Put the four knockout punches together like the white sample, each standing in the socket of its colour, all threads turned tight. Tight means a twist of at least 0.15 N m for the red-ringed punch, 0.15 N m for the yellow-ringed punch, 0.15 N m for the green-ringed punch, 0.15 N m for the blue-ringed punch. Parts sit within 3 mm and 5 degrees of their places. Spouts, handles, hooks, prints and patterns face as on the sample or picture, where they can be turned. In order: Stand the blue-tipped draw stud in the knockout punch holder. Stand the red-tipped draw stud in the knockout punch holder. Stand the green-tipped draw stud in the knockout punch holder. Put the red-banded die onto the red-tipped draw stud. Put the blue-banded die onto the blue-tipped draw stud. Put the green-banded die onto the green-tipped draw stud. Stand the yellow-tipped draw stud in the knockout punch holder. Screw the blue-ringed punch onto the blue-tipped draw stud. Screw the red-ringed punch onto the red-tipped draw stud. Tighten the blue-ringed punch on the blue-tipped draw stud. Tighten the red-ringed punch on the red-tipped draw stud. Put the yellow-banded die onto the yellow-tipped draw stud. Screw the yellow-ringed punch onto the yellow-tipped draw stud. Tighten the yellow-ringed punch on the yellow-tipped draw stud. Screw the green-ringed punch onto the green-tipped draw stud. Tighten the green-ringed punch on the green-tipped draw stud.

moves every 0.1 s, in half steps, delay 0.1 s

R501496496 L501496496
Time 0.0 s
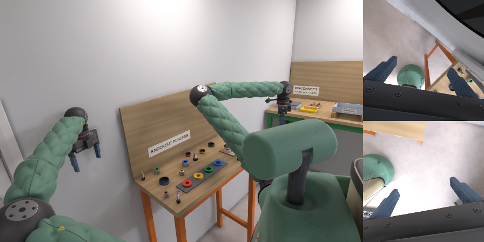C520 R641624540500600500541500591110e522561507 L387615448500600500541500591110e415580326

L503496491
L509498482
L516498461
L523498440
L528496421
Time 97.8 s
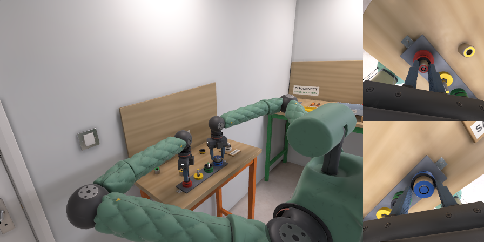C520 R540659515500600500595500531053e658597556 L493659471500600500531500595021e428601363

R501496496500392500500e491520506 L501498496500608500500e497522510
R502498497500394500500 L501498496499612502500
R501496498500408500500e491518506 L501498496499610502500e497522510
R501498498500432500500 L500498497500598500500
R500496497500468500500 L500498497500578500500
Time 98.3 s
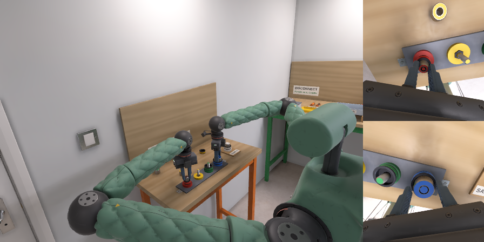C520 R540660515500600500527500596053e658602557 L493659471500600500598500521021e427607364

L500498497500548500500
L500498497499520502500
R500498497502500501500
hold
hold
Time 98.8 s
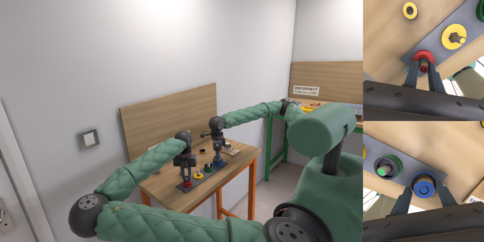C520 R540659514500600500513500599053e658602558 L493659471500600500598500481021e426610365

R501496498500500500460 L500498497500500500510
R501496498500500500460
R500496497500500500460
R500496497500500500460
R500498497500500500490 L501496498
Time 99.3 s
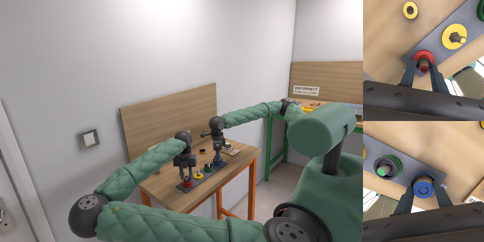C520 R540659515500600500513500599043e658602558 L493659471500600500598500481031e426610365

R500498497500500500490
R500498497500516500490 L501496498500486500500e500496503
R500498497500544500500 L501498498500464500500
R500498497500572500500e491490498 L501498498500436500500
R501498496500592500500 L500498497500412500500
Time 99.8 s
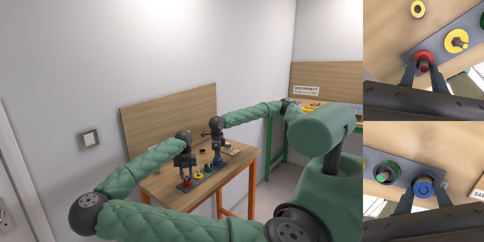C520 R540659515500600500535500593043e658602558 L493659471500600500600500501031e427608365

R501498496500604500500e492486497 L500496497502396501500e503486502
R501498496500608500500 L502496497502392501500
R501498496500612500500e491484496 L502496497500390500500e503484502
R501498496500612500500 L500498497500388500500
R501498496498610499500e491484496 L500496497500390500500e503484502
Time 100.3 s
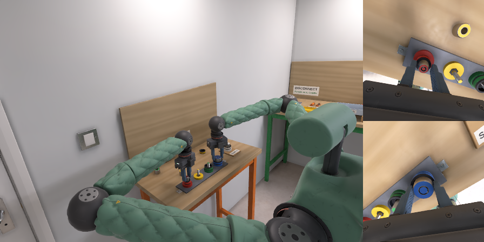C520 R540659515500600501598500520043e659596556 L493659471500600500554501584031e427603364

R501498496497608500500 L501498498501392498500
R501498496500610500500e492484497 L501498498500390500500e505484504
R501498496500612500500 L500498497500388500500
R499498494500610500500e491482496 L500496497502390501500e506482502
R499498494499610502500 L500496497500390500500
